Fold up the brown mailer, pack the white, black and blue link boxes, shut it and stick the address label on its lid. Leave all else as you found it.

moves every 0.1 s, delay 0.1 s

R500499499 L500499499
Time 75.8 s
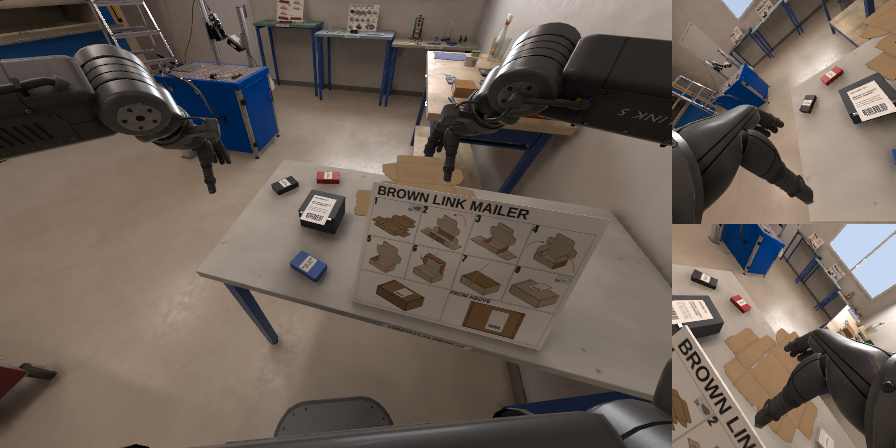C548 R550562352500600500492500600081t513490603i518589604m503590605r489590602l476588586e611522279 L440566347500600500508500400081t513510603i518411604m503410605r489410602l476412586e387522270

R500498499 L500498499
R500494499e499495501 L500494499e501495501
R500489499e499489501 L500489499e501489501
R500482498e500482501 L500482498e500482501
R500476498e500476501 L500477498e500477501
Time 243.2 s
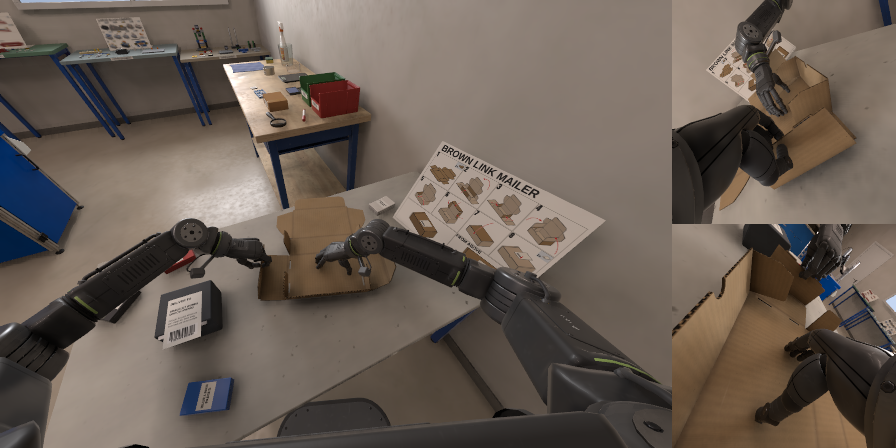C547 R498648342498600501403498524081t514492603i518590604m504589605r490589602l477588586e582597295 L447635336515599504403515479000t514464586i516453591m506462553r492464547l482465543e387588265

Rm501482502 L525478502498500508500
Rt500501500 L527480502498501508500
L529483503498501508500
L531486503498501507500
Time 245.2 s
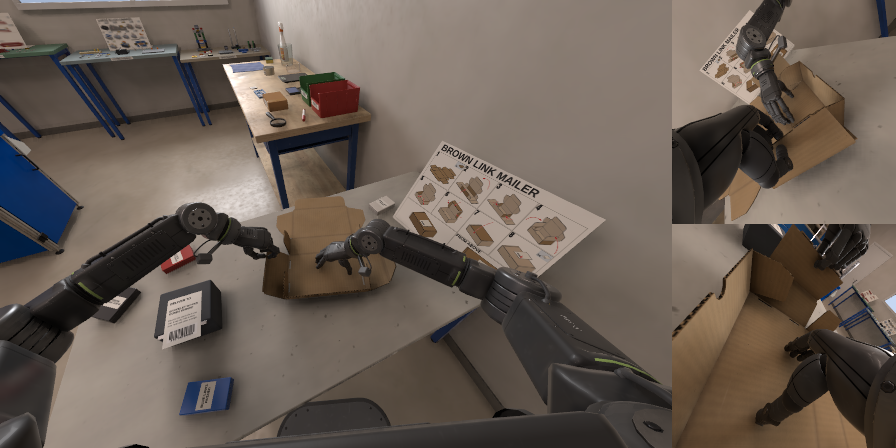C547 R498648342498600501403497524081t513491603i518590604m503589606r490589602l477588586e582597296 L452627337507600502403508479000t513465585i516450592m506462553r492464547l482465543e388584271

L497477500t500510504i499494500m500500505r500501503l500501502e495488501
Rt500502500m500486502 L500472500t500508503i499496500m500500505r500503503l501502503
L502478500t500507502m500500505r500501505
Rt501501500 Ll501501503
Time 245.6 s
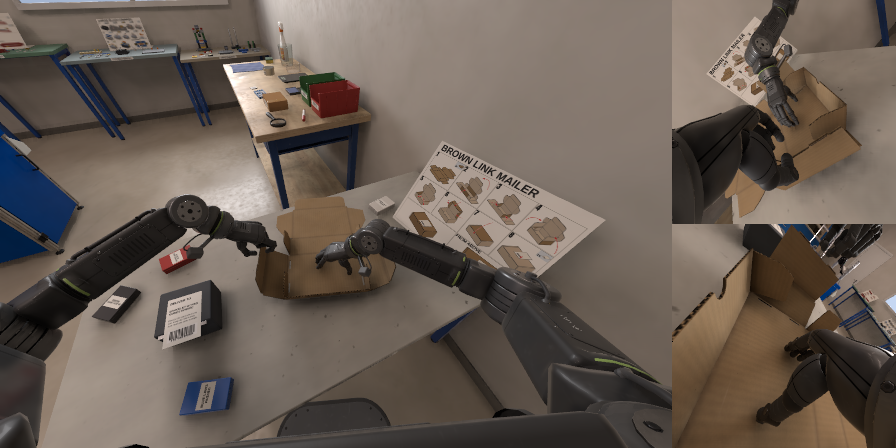C547 R498648342498600501403498524081t513493603i518590604m503589605r490589602l477588586e582597296 L450621337508600502403509479010t514476589i514443592m506463558r492466550l482466546e386581270

hold
Lr500500502
Rm501486502 Ll500500501
Lt500501500l500500501
Ll500500501
Rm500487502
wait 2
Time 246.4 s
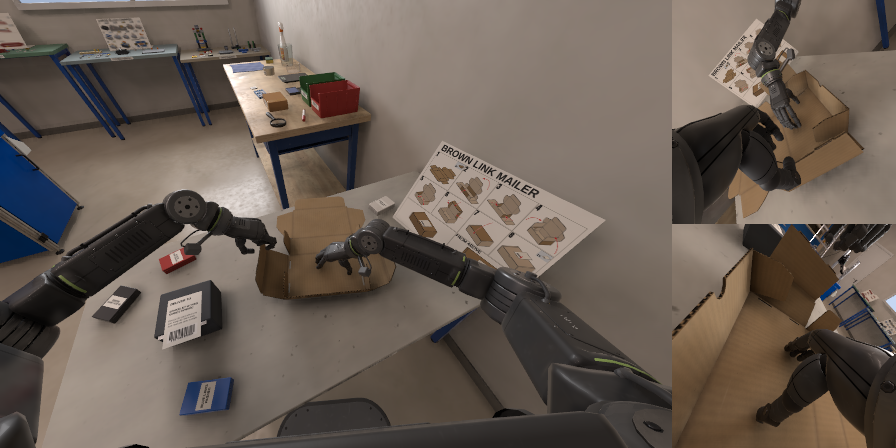C547 R498648342498600501403498524081t513493603i518590604m504589605r490589602l477588586e582597296 L451618337508600502403509479015t514480590i514441592m506463562r492466555l482468550e386580271

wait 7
Rm500488502
hold
hold
Rm500488503
R503506498 L502501512500500498500
R503501498t501500501 L505502534501501494500
R501488495497505493500t501499501 L509506554502502490500
R499470490493513485500t500497500 L513510564503502488500
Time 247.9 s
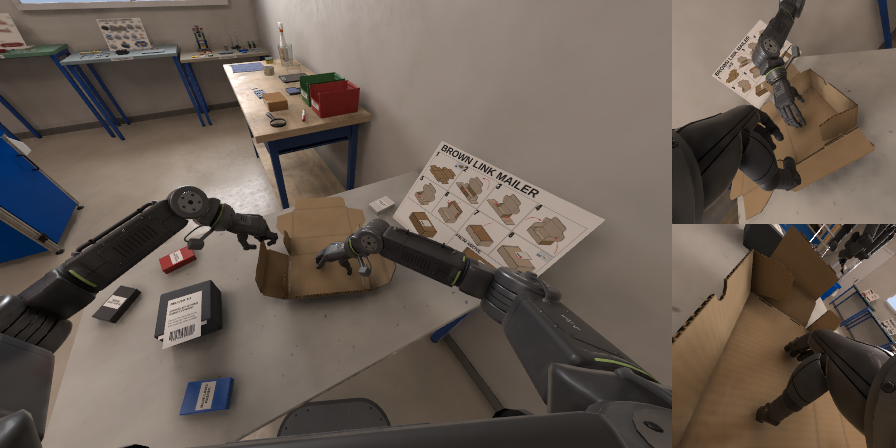C547 R498648342499600501403499524081t514493603i518590604m503588606r490589602l477588586e582597296 L451619343512599502403512480015t514480590i514441592m506463562r492466555l482468550e388581273

R497457483491523480500t499497500m501492501 L517518563503502487500
R498454475490529478500m500506498e487470526 L522527557504502487500
R501464467490533480500m500511498e491466525 L522528542503502490500
R506478461491536484500m500510498e497463522 L516520524503501494500
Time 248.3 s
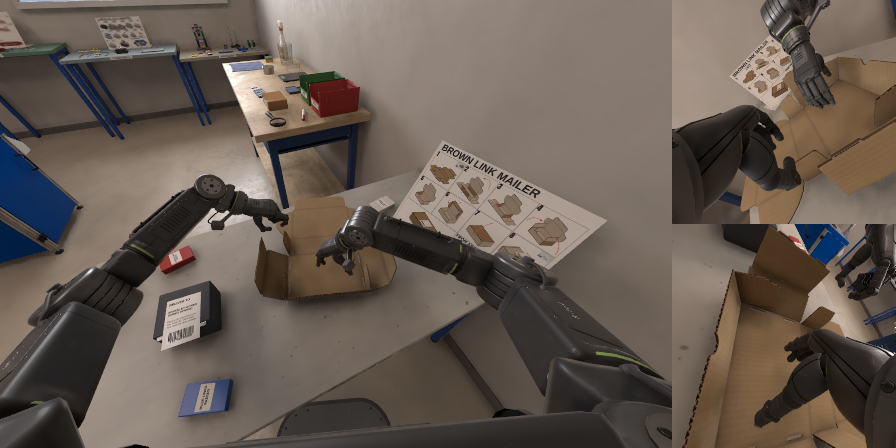C548 R498637336515598491411518542081t513490603i518590604m504579607r490590602l477588586e579592299 L456624361525597503405526483015t514480590i514441592m506463562r492466555l482468550e404586286

R509499462492533488500m500506499e499470516
R509521469494527492500e498481510
R506533479495518495500e496490506
R503532489e495496504
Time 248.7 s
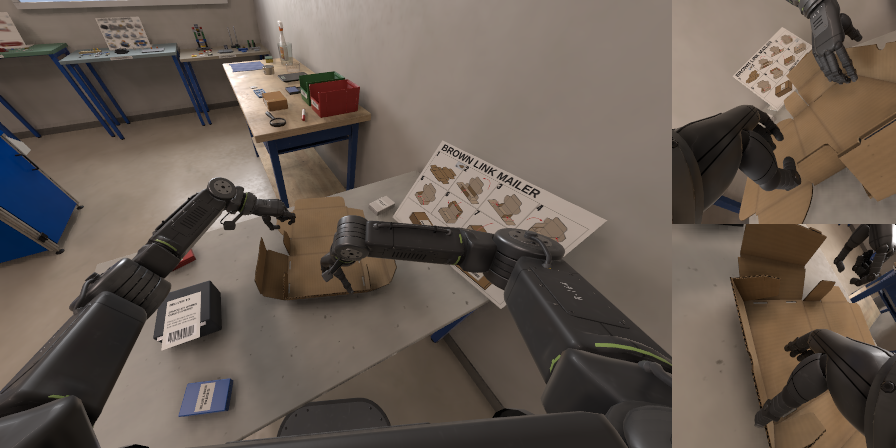C548 R500635324524594475436535568081t513490603i518590604m503589606r490590602l477588585e579582305 L460629367531595505406531484015t514480590i514441592m506463562r492466555l482468550e413587291

R502523496e495497503
R501516499e496497503
R502510500500496500500e498496502
R504507501500489500500
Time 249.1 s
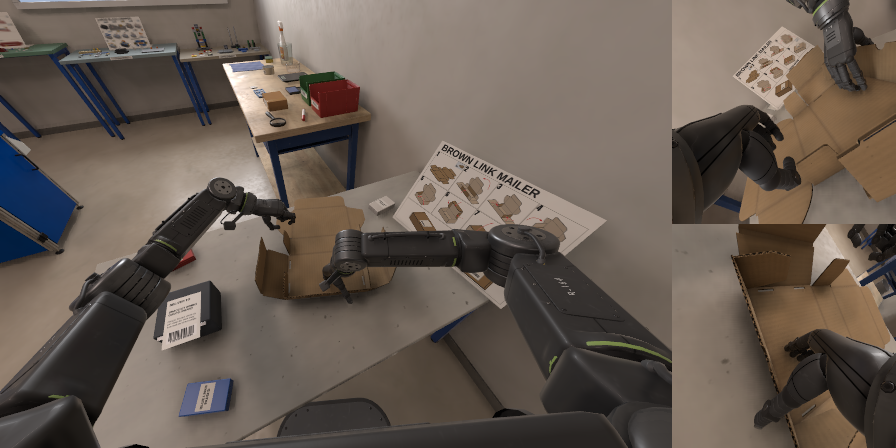C548 R500643322523593471442538572081t513488603i518590604m504588605r490590602l477588585e578580307 L460629368530595506406531484015t514480590i514441592m506463562r492466555l482468550e413587291

R506506502499483499500
R507506504499479499500
R507506505498478499500m501504500
R507505505498477499500t498503500
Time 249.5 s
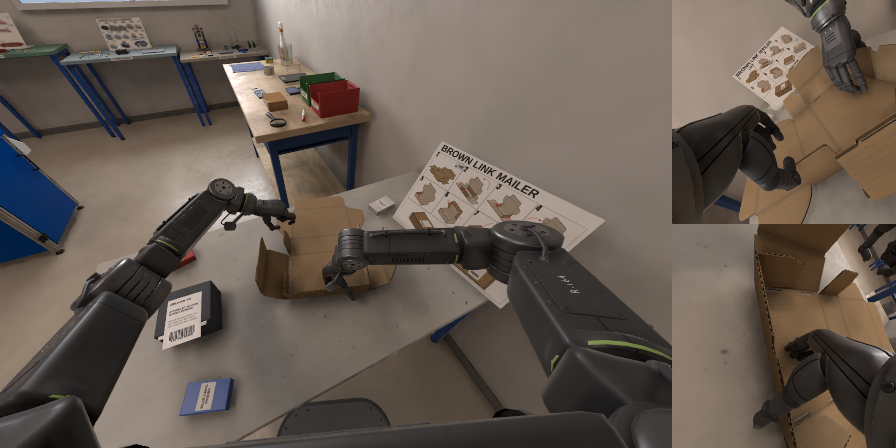C548 R502644324528593477430536561081t514488603i518590604m503586605r490590602l477588585e579578308 L460629368530595506406531484015t514480590i514441592m506463562r492466555l482468550e413587292

R506505503498481499500t498502500m500507500
Rt498502500
R503505500m500509500
Rt498500500
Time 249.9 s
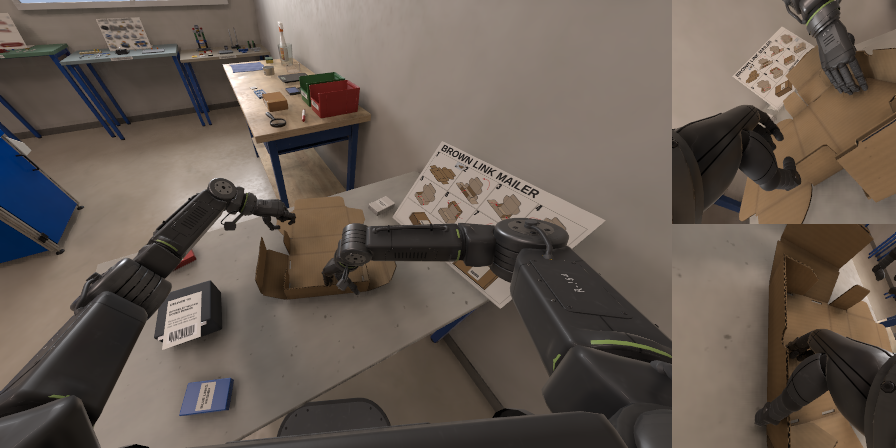C548 R503644326532593482419536547081t513491603i518590604m504585605r490590602l477588585e579577308 L460629368530595506406531484015t514480590i514441592m506463562r492466555l482468550e413587292

Rm500510500
Rm499511500
Rm499512500
R502505499t499500500m499513500
Rm499514500 L500500500
Rt500501500m499515499
Rm499516498
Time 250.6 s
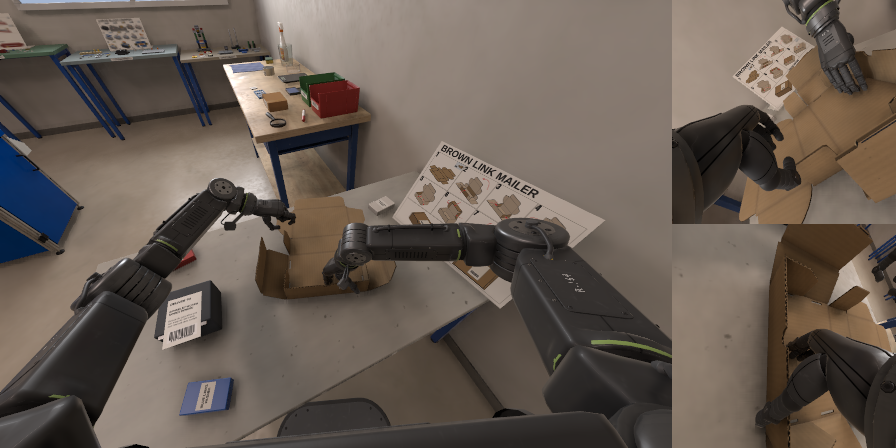C547 R503644326531593483419536547081t512490603i518590604m504586606r490590602l477588585e579577308 L460629368530595506406531484015t514480590i514441592m506463562r492466555l482468550e413587292

hold
Rt500501500m499517497
Rt500501500m498518496
Rt500502500
Rm498519495
Rm498520495
Rm498520495
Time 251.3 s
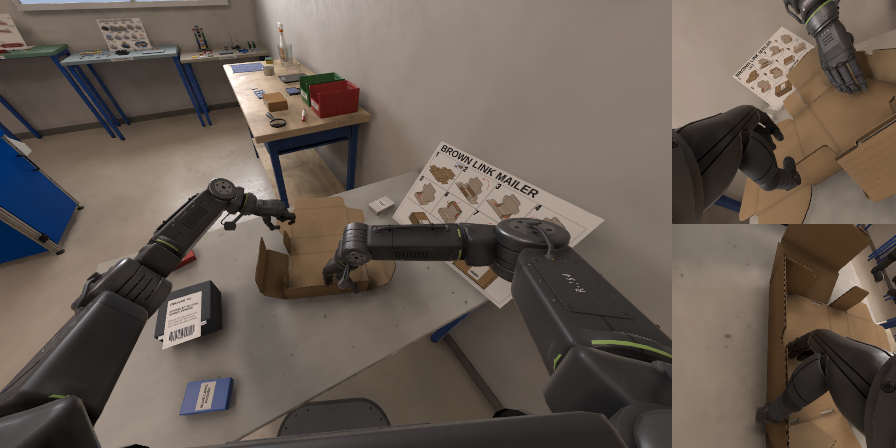C547 R503644326531593483419536547081t513493603i518590604m504586606r490590602l477588585e580577308 L460629368530595506406531484015t514480590i514441592m506463562r492466555l482468550e413587293

Rt499501500m498521495
Rm498521494
Rm498522494
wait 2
Rm497523493
hold
Rm497524493
hold
Rm497524492
Rm497525492 L500506500t500499500i500502499
L501517500t501493498i501507497m500500499r500500499l500499499
L502527500t501496500i501504500m500500501r499500500l500500501
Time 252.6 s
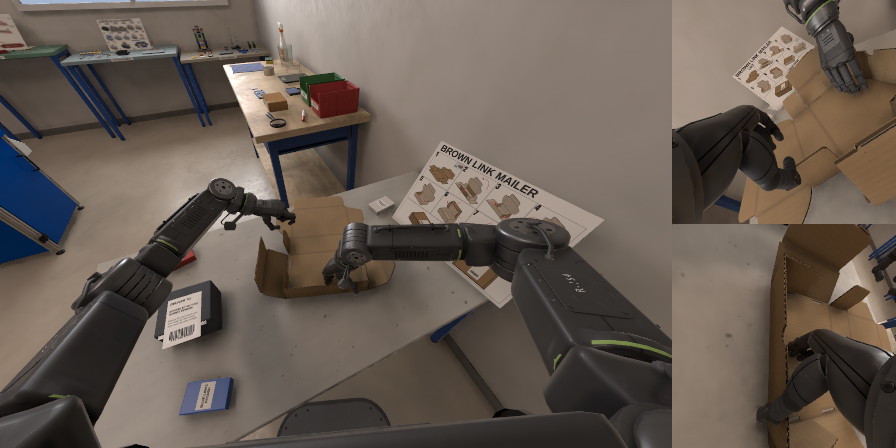C547 R503644326531593482419536547081t513494603i518590604m503590604r490590602l477588585e579577308 L460629368530595506406531484015t514480590i514442591m506463562r492466555l482468550e413587293

L502532501t500496499i500503499m499500500l501500500
Rm498520494 L502528500t501489496i502510496m500500498r500500498l500500499
L501519500t500500502i500503501m500500501r500500501l500500501
Rt500501500 Lt500500502m500500501r500500501l500500501
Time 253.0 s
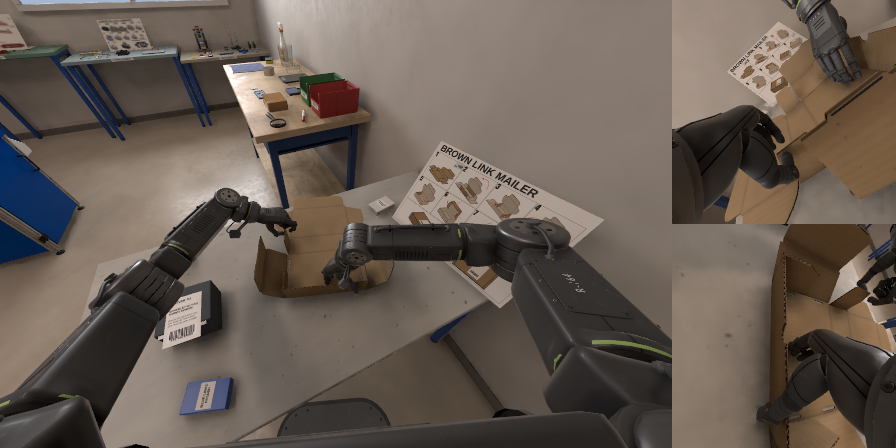C547 R503644326531593483419536547081t513494603i518590604m503591604r490590602l477588586e579577308 L460637368531595506406531484007t515474589i515446590m505463562r491466555l482467550e418590294

Rm499519495 Lt500501501i500499501m500501502r500500501l501500500
Rm499518495 Lt501493497i502508497m500500499r500500497l501500498
Lt502487493i503513493m500500498r500500497
Rm499517496 Lt502482490i503516491m500500498l501500498
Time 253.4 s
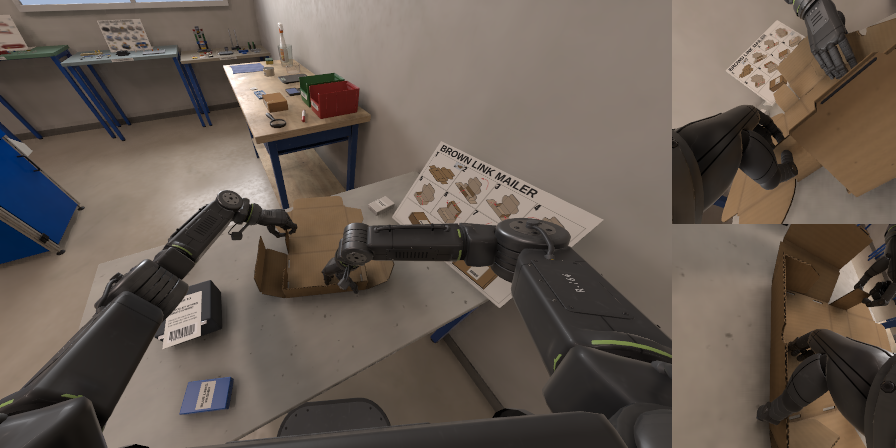C547 R503644326531593483419536547081t513495603i518590604m503592604r490590602l477588585e579577308 L460639369530595506406531484002t515472589i516452590m505463558r491466555l482467549e418590294

Lt502486493i502509495m500500498r500500498l501500498
R500506500498499497500m499517496 Lt503482490i503512492m500500498r500500498
Rm499517496 Lt503480487i504515488m500500498r500500498l500500498
Rm499516496 Lt503480487i504516487m500500498r500500498l500500498
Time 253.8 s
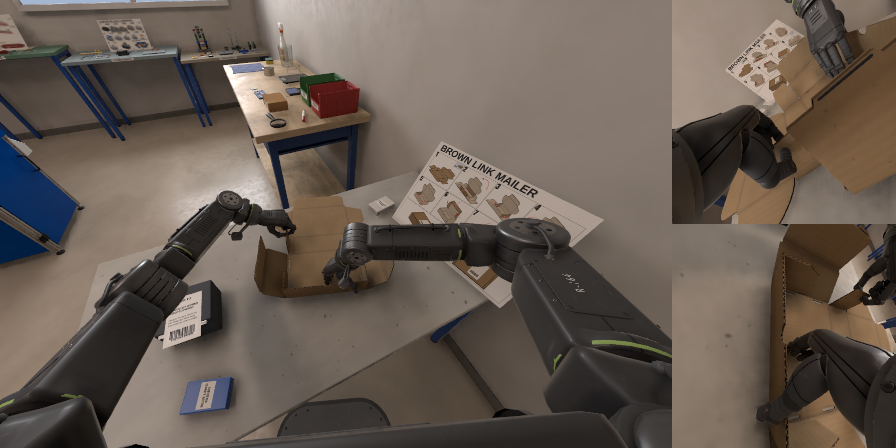C547 R503644326531593483419536547081t513494603i518590604m503591605r490590602l477588586e579577308 L460640369530595506406531484000t515469588i516456589m505462556r492466552l483467547e418590294

Lt504477485i505519485m500500498r500500498
Rt500500501m499516497 Lr500500498l500500498
Lr500499498l500499499
hold
Rm500515496
Rt499500499
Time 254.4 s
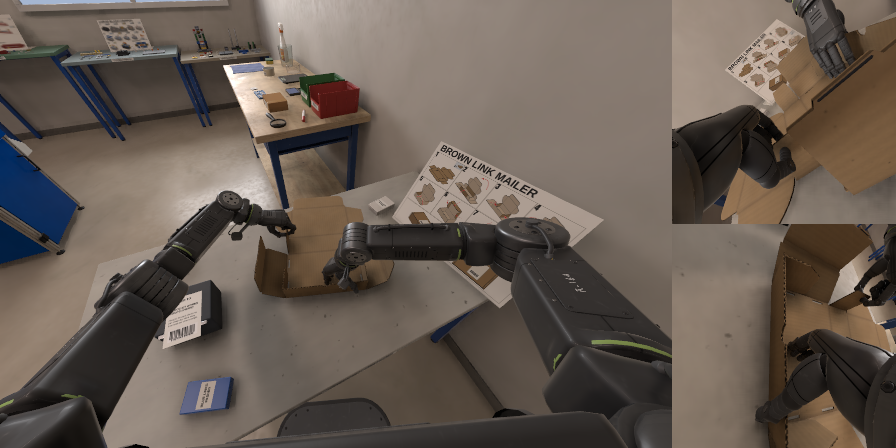C547 R503644326532593483419536546081t514493604i518590604m503591606r490590602l477588585e579577309 L460639369530595506406531484000t515468589i516455590m506462553r492466548l482466544e418590294

Li505520483r500499499l500499499
hold
Rt499501500
hold
Rm500515497
L501501498501500500500r499499499
Rm500514497 L502500496503499501500
L502498493506498501500
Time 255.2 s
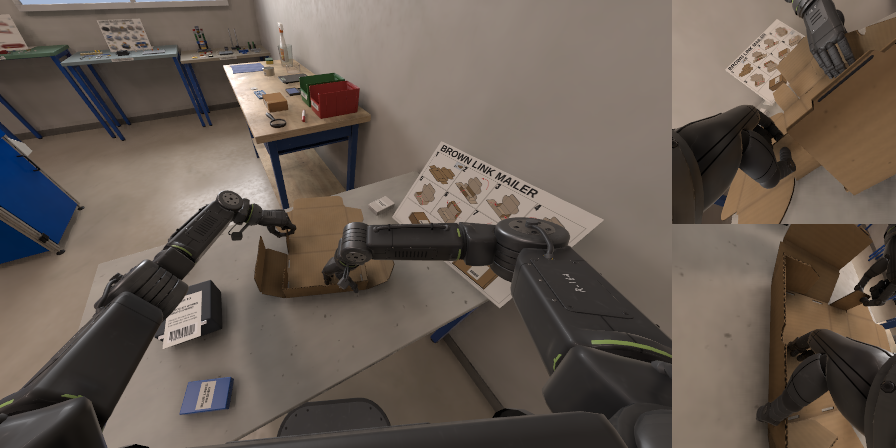C547 R503644327532593483419536546081t513494603i518590604m503590605r490590602l477588585e579577309 L460639369530595506406531484000t515468589i516455590m506462553r492465547l482465543e418590294

R501507498 L503495489508498502500
Rm499515496 L504493486509498504500e472506478
L505493484510497506500e471502479
Rt500501501m499515496 L506494482510497508500
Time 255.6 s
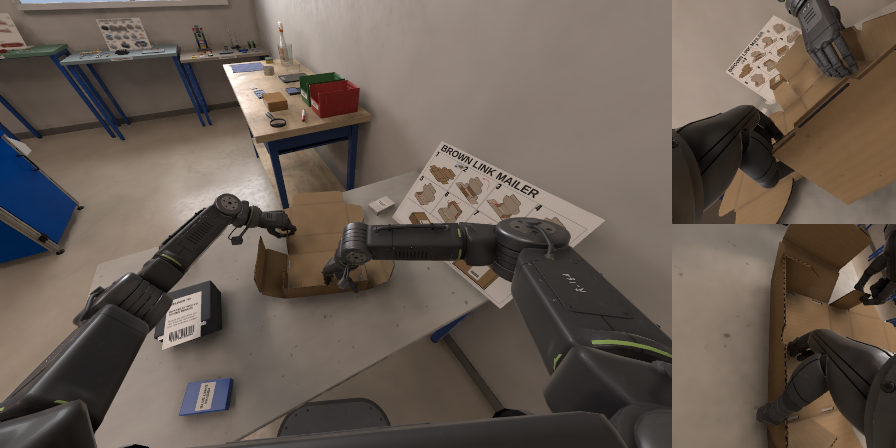C547 R503644326531593483419536546081t513494603i518590604m504590606r490590602l477588585e580577308 L461638366528595513406529483000t514468589i516455590m506462553r491464547l482465543e411593288

L506495480511497509500
L506496479511498509500
Rt500501500 L505497478512498509500i505520481
L505499478511499509500
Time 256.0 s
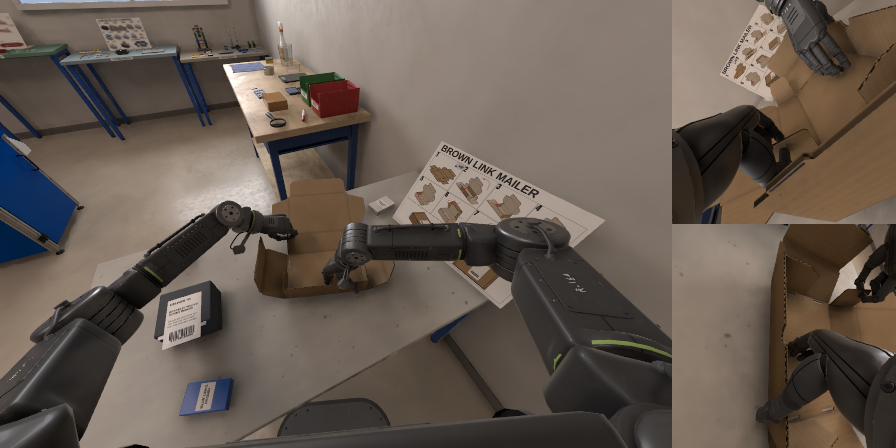C548 R503644326532593483419536546081t513493604i518590604m503590605r490590602l477588585e580577308 L462636361516595527404521483000t513468589i516455590m506462553r491464547l482465543e402592281

L505501478511499509500
Rm499514497 L505502479511499509500
L505504479511499509500
L504505480511499509500
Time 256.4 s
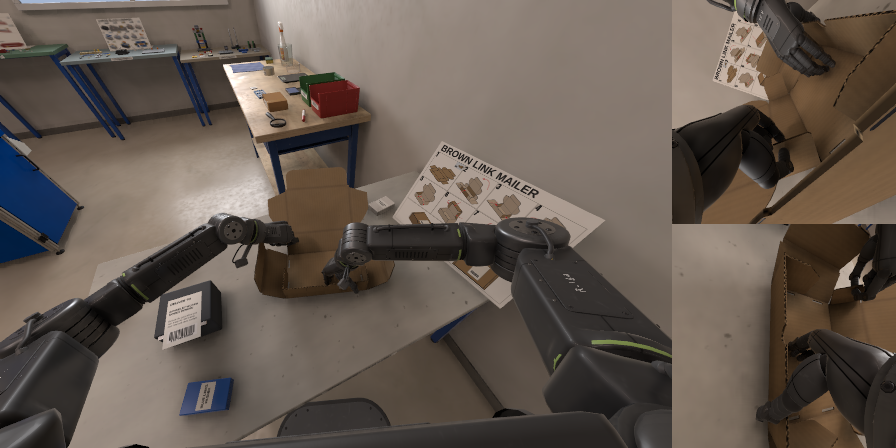C547 R503644326532593483419536546081t513494603i518590604m503590605r490590602l477588585e580577308 L462636356506592538402514483000t513467589i516456591m506462553r491464547l482465543e396591275

L505507481511500509500
L504507482510500508500
L504508484510500508500
L504508485509500506500
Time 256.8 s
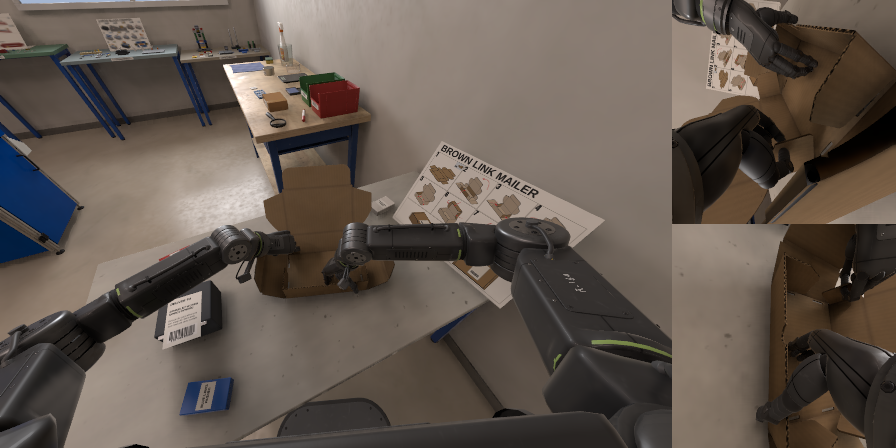C547 R503644326532593483419536546081t513494603i518590604m503590605r490590602l477588585e580577308 L463637351496587550402505482000t513467589i516456591m506462553r491464547l482465543e394592271

L503508486509501505500
Rm499514498 L503507489507501503500t506479485i505520479
L502506491508501502500
L502505493512500502500
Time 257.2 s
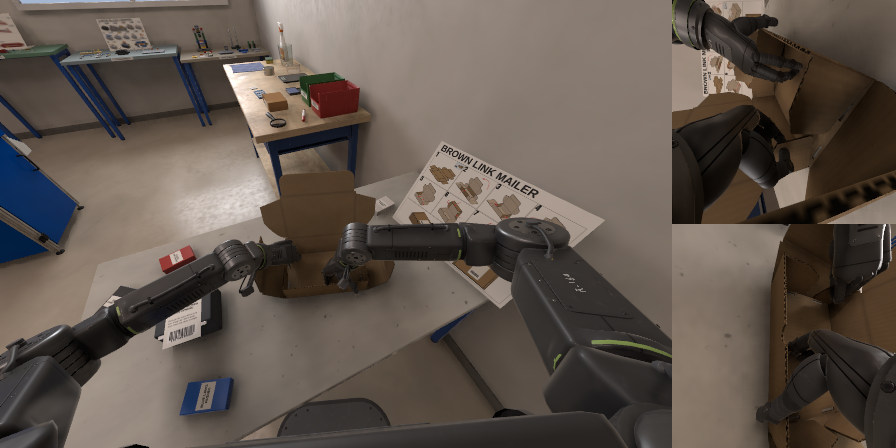C547 R503644326532593483419536546081t513494603i518590604m503590605r490590602l477588585e580577308 L464640347490580560401500483000t513467589i516456591m506462553r491464547l482465543e393595267

Rm500514497 L501504495517500503500
L502503496520500504500
Rt499500500 L501502497522500504500
L501502497522500504500
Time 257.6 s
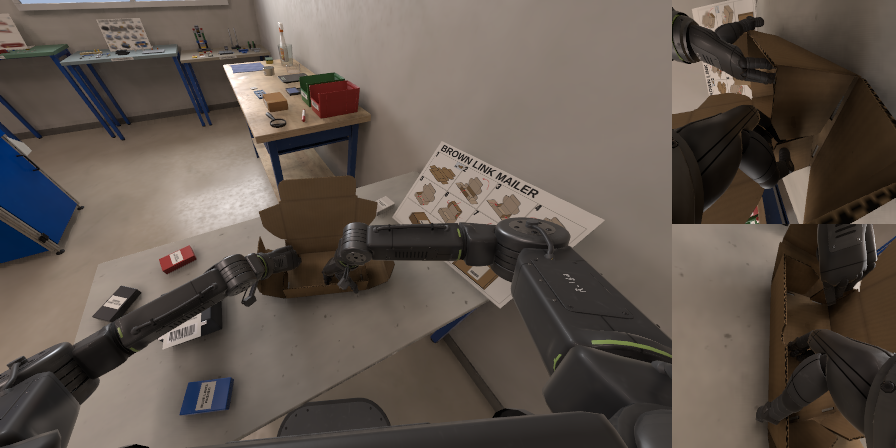C547 R503644326532593483419536546081t513494603i518590604m503590605r490590602l477588585e580577308 L464641346487569572402500483000t513468589i516456591m506462553r491464547l482465543e394600261

L501502497522500504500
L501503496519501503500
L501503496517501503500
L501503497515500503500
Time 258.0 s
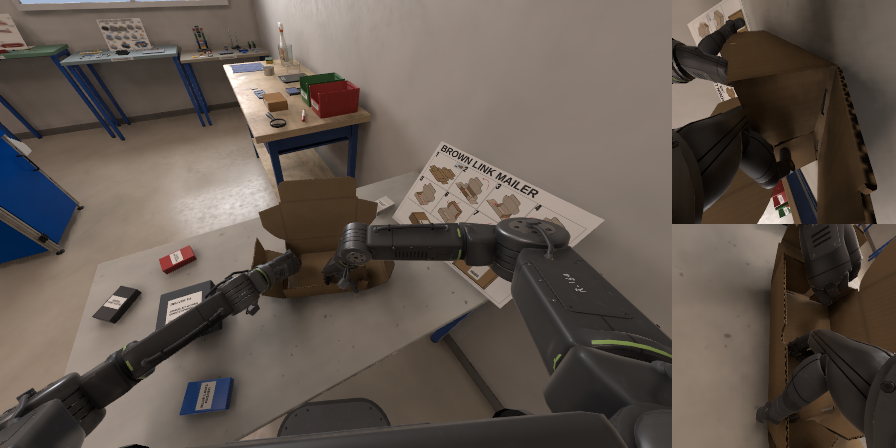C547 R503644326532593483419536546081t513493603i518590604m503590605r490590602l477588585e580577308 L464641346485549586402500483000t514468589i516457590m506462553r491464547l482465543e397607252

L501502497513500502500
Rt500498500 L501503497509500502500
Rt500497500
Rt500496500 L501504497505500501500t504477482i504518484
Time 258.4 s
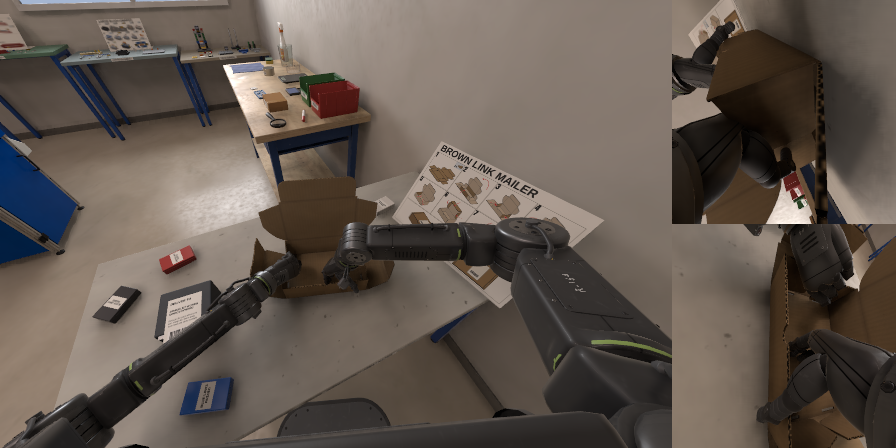C547 R503644326532593483419536546081t513493603i518590604m504590605r490590602l477588585e579577308 L463640346484538591402500483000t515468590i516457590m506462553r491464547l482465543e400612247

Rm499513497
hold
hold
R500502496498504498500
R500496493498510498500t500501501i500499501m499509499r500499500l500499501
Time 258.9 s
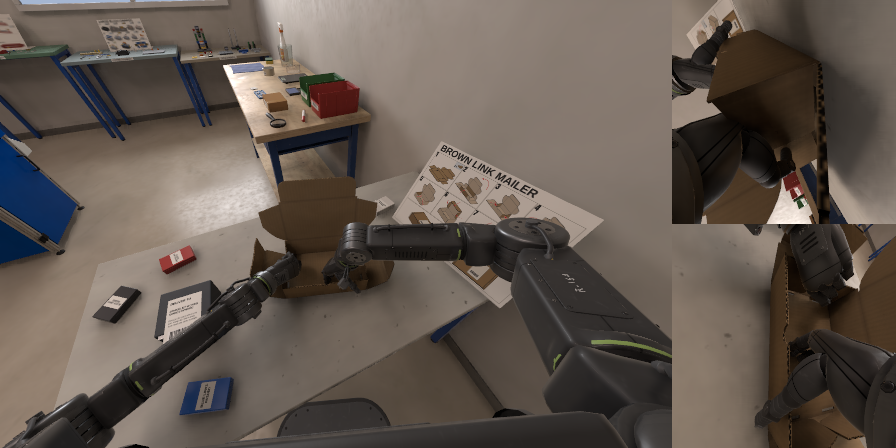C547 R503644326531593483419536546081t512489603i518590604m504590605r490590602l477588585e579577308 L463640346483538591402499482000t515468590i516457590m506462553r491464547l482465543e400612247

R501478493500510501500t500504501i500498500m500501500r500498500l500498501
R504456495504504506500t500508502i500496501m500495500r500496500l500497502e521481497
R516440504507493513500t500513503i500493502m500488501e540470489
R531438514509483518500t500499500i500499501m500497501r500499500l500499501
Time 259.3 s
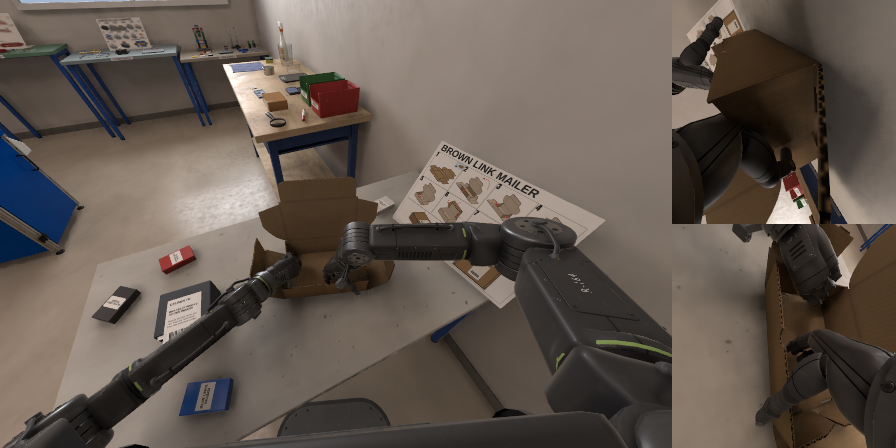C548 R503641324529594480423535553081t512491604i518587604m503594605r490588602l477586587e582575307 L464640345483538591402499482000t515468590i516457590m506462553r491464547l482465543e400612246

R545442525509476520500t500499499i500498500m500495500r500498500
R553447532509473522500t500498500i500499500m500499500r500495500l500497502
R555457532511475523500t500498500i500501500m501500500r500498500l499500500
R555470528513480525500t500503500i500497500m500497500r500497500l500497501
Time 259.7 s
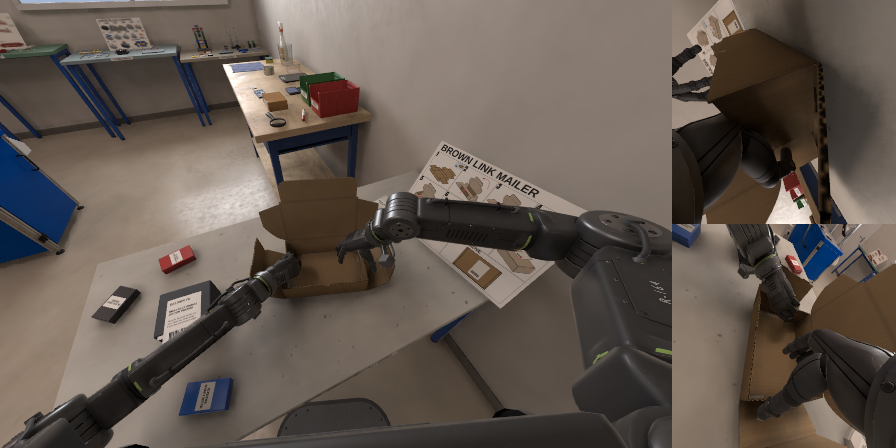C548 R515619331510599495408511536076t512496605i518583606m503585605r490584602l477584588e600565298 L463640345484538591402499483000t515468590i516457590m506462553r491464547l482465543e400612246

R556487522514485526500m500495500r500496500l500497501
R557501516514487527500l500497501
R558514512514488527500t500502499i500497499m500495500r500496500l500498501
R558522509514489527500t500503500i500497500m500495500r500496500l499499500
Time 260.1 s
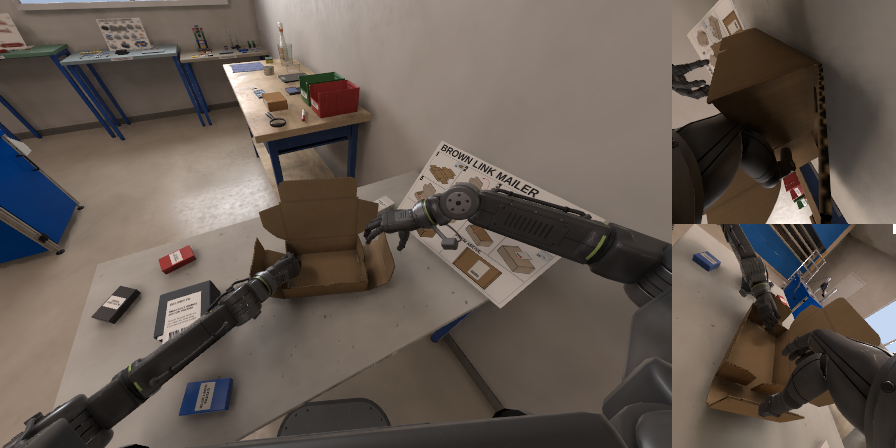C548 R532612339481598508403480515069t513499605i518580606m503581605r490579602l477577591e614565283 L463640345484538591402499483000t515468590i516457590m506462553r491464547l482465543e400612246

R556528507515489527500t500504500i500496500m500495500r500496500l499499500
R553532506515489527500t500505500i500495500m500495500r500496500
R538542504512492522500m500496500e488542493
R519554502508495514500t500504500i500497500e479550499
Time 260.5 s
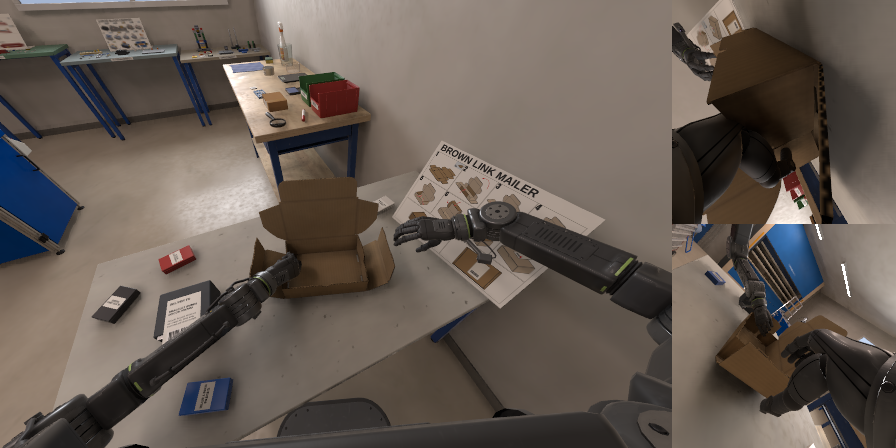C548 R547619342455588516411454500062t513502605i518576606m503576605r490575602l477575591e618573273 L463640346484538591402499483000t515468590i516457590m506462553r491464547l482465543e400612247

R504550499t500503500e480543500
R498533498t500499500
R498514498t500501500i500499500m500499500
Rt500500499i500500499
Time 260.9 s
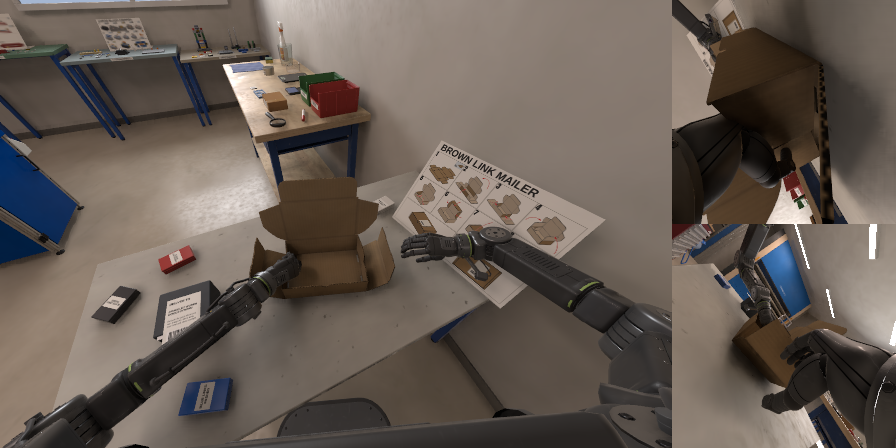C548 R553634343440577520420440490054t513506605i517572605m503573605r490573602l476575591e612587273 L463640345484538591402499483000t515468590i516457590m506462553r491464547l482465543e400612246

Rt500501500i500500499
Ri500501500
R494500498499500501500
R478502493498500503500e493514496
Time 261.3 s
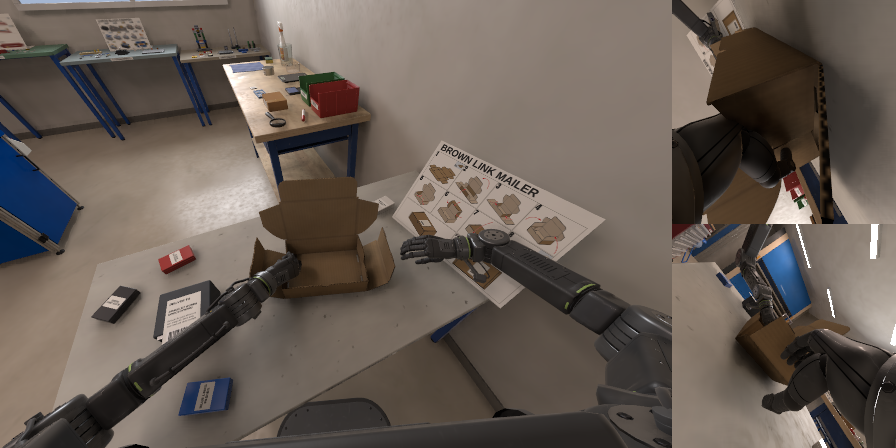C548 R553636343440577520420441490053t513506604i518572605m503572605r490573602l476575591e612587273 L463640345483538591402499483000t515468590i516457590m506462553r491464547l482465543e400612246

R462505490496499506500e486525495
R451506490495498507500 L499504498
R449506492494497508500
R453503494495497507500
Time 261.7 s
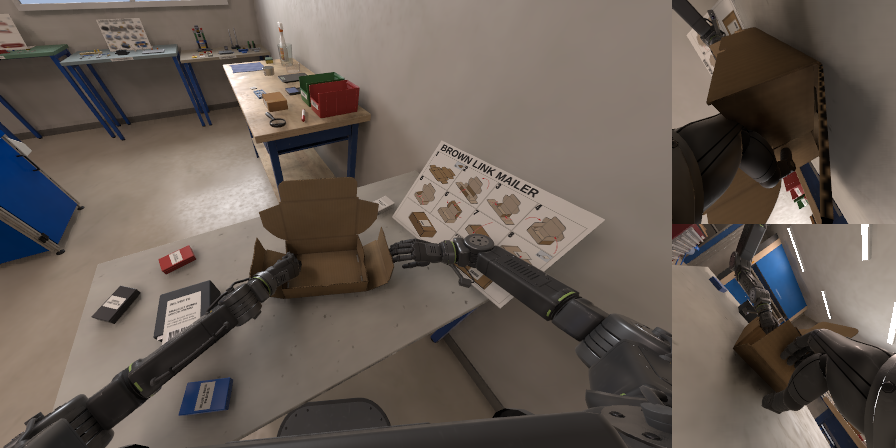C547 R542637340435574516424435492053t513507605i517573605m503572605r490573602l476575591e608593272 L463640346483538591402499483000t515468590i516457590m506462553r491464547l482465543e400612247

R459499495496497506500
R468493497497498504500
R475490497i501497501
R481488498i501497500
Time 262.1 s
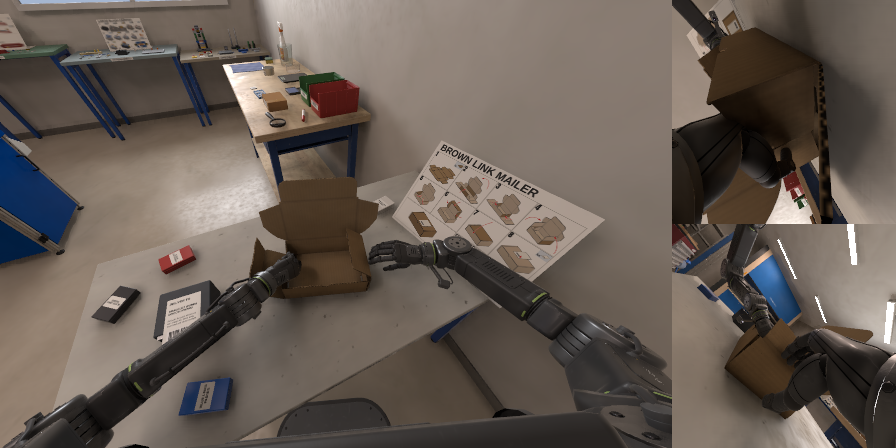C547 R529636339430570510429430493054t513507605i517573605m503572605r490573602l476575591e603599274 L463640346483538591402499483000t515468590i516457590m506462553r491464547l482465543e400612247

R483489498i501499500
R483491498i501503500
R482494497i501507501
R481495498i501510501
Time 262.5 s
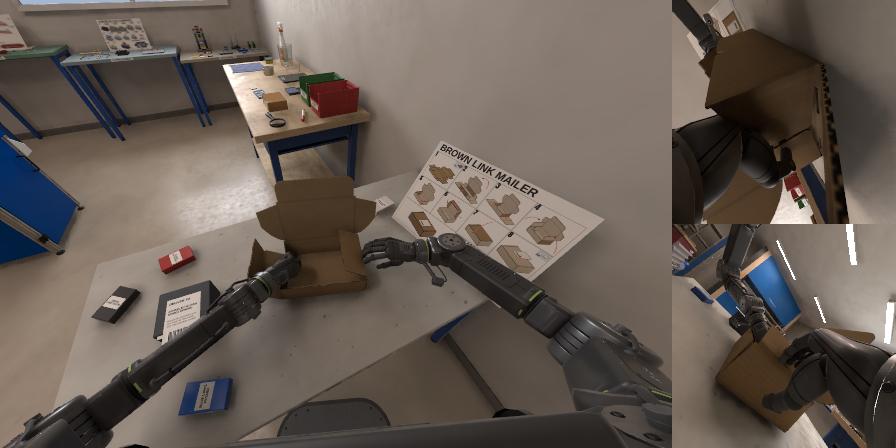C547 R524633338429570510429430493049t513507605i518564605m503572605r490573602l476575591e602599275 L463640345483538591402499483000t515468590i516456591m506462553r491464547l482465543e399612246

R482498498501500498500t500498500i500516500m500502500r499502500l501501500e498499505
R485499499501500494500t500497500i500519500m500503500e501494506
R487501499501500489500t500501500i500519500m500499500r500499500l500499500e504488509
R488503499502500480500i500521500m500498500 Lt504477481i505519481
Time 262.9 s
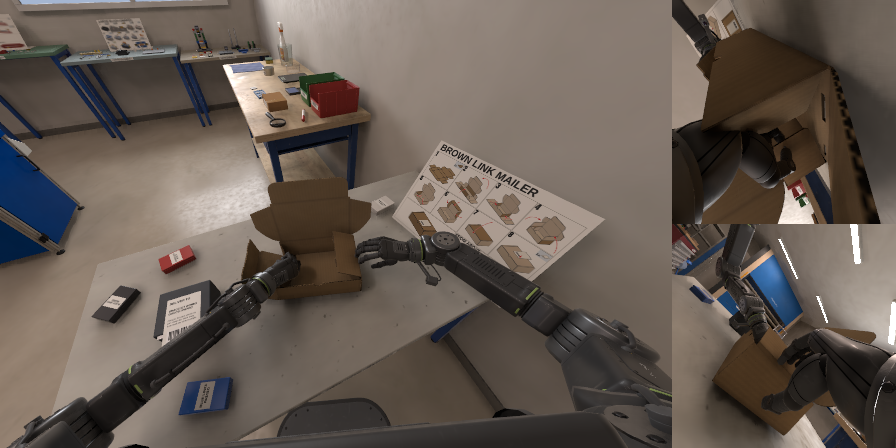C547 R520632338431571510428431492050t513505605i518561605m503574605r489575602l477576591e602598276 L463640346483536592402499482000t515468590i516456591m506462553r491464547l482465543e400612246

R488506499502500474500t500503500i499506501m500496500r500497500l500496500
R491507499500499471500t500499500i499501500m500501500r500496500l500497500
R496507500497498472500t500504500i500488500m501500500r500494500l500495500
R497507501494497474500t500506500i500488499m500499500r500492500l500493500
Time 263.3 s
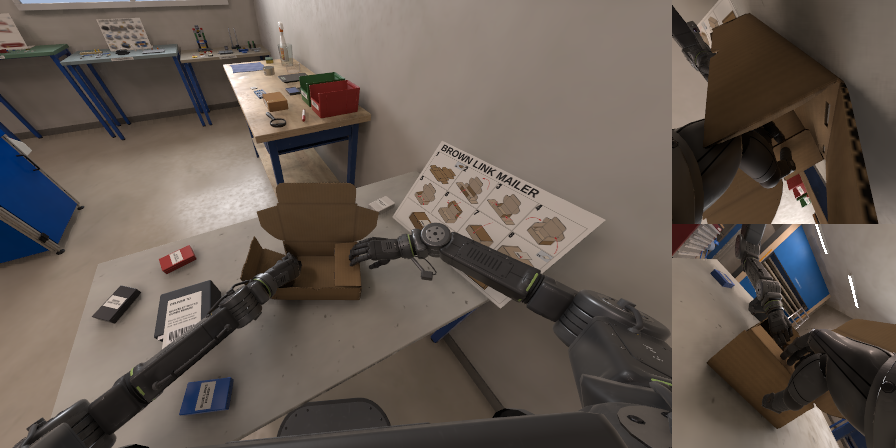C547 R518634337454588510411454491053t513507605i517572606m503572605r490571602l477571592e604592281 L464640345483536592402500483000t515468590i516456591m506462553r491464547l482465543e401613245

R498508501491496476500
R498509501490496479500t500504500
R499510501489497482500t500504500i500492500m500497500r500496500l500497500
R500513500489497486500m500498500
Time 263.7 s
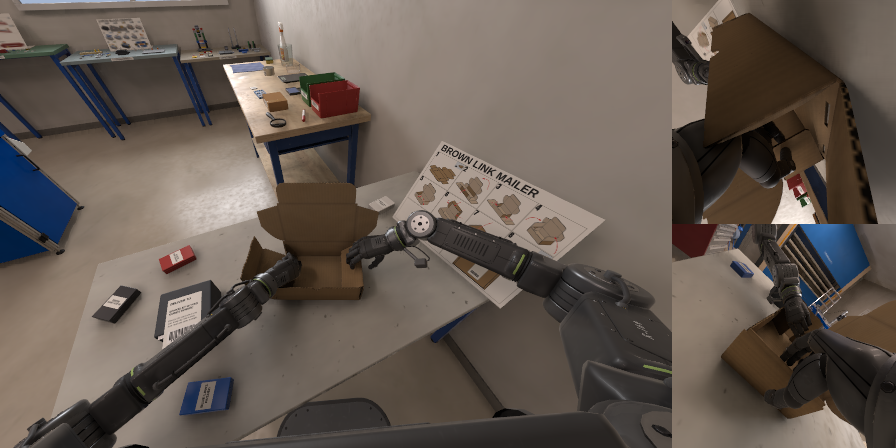C547 R517636337477597500403478490043t513513605i517567605m503571605r489564602l477565591e601585290 L464640346483536592402500482000t515468590i516456591m506462553r491464547l482465543e401613245

R501512500489498490500r500498499l500498500
R503513500489498494500t500502499i500492499m500499500r500498499
R504514500489498497500t500503499i500490499
R505514501489499498500t500504499m500499500r500499500
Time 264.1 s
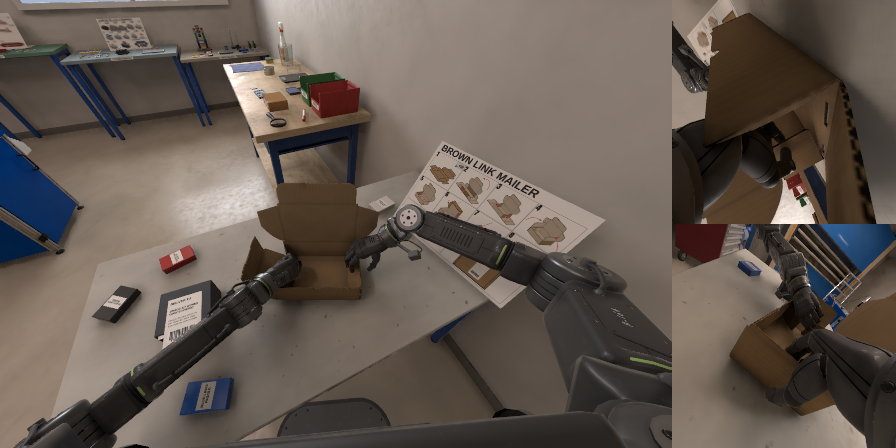C547 R518639337488598487401487490039t513516604i517567605m503569605r489564602l477563591e596585295 L464640345483536592402500482000t515468590i516456591m506462553r491464547l482465543e402613245

R506514500490499498500t500502500
R506512500490499497500t500504499i500488498m500499499e487501509
R506511500491498495500t501500500i500490499r500499500
R506509500494499493500t500504499i500488498r500498500
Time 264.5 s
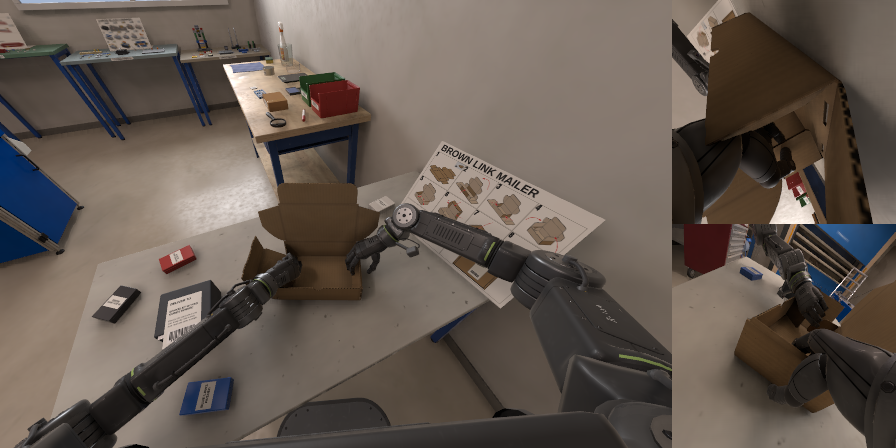C547 R518643337490597476401488490035t513520604i518566605m503567605r489565602l477563591e591586297 L464640345483536592402499482000t515468590i516456591m506462553r491464547l482465543e402613245

R507508500497499492500i500487498m500499500
R506505500499500493500l500499500
R505504500499500494500t500502500
Rt500506499i499484498m500495500r500498500l500499500
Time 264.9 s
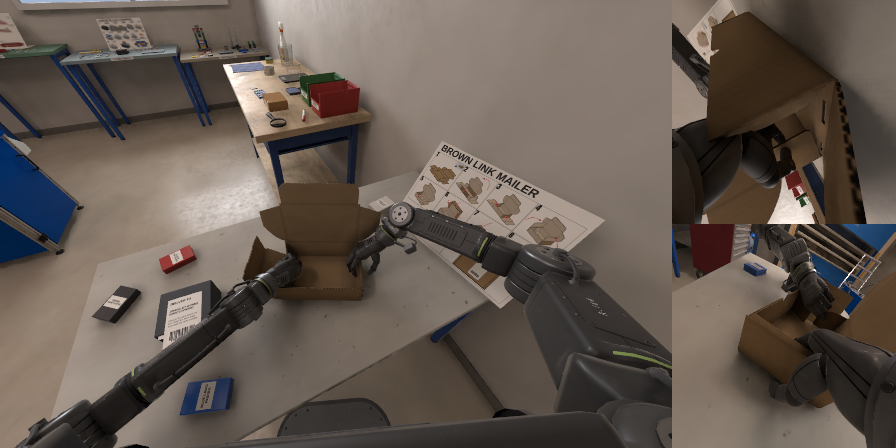C547 R520644337498596472401495489031t513522603i518565605m503567604r489563602l477563591e588585300 L464640345483536592402499482000t515468590i516456591m506462553r491464547l482465543e402613245

R503502500499500498500l500499500
Rl500499500
Rr500498500
Rl500499500
hold
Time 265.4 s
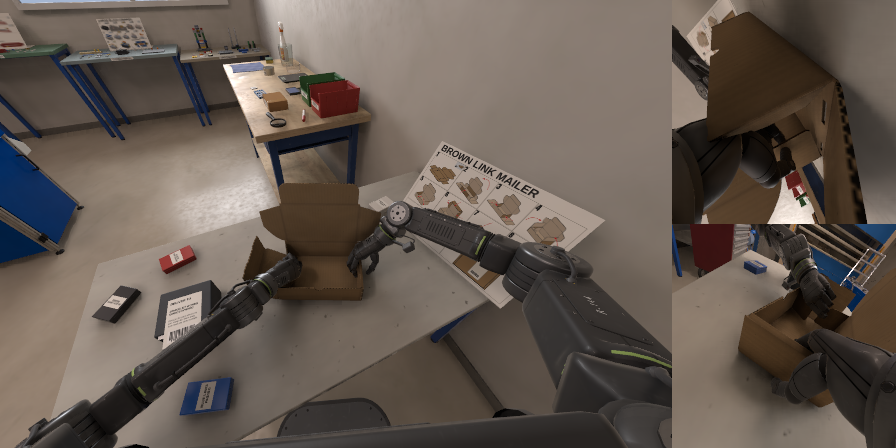C547 R520644337500596471401497490022t513528602i518563606m503563605r489561602l477561591e588585301 L464640345483536592402499482000t515468590i516456591m506462553r491464547l482465543e402613245

Rr500498500
Rl500499500
hold
Rr500498499 Lt504478483i505519482
Rl500499500
hold
R504502499
R499502490500504500500t502512496i499480495m500495499r501497500l500498500
R492502477500511500500t502519492i499476493m500493498r501496499
R490502473500512500500t502519491i499476492m500493498r501496499
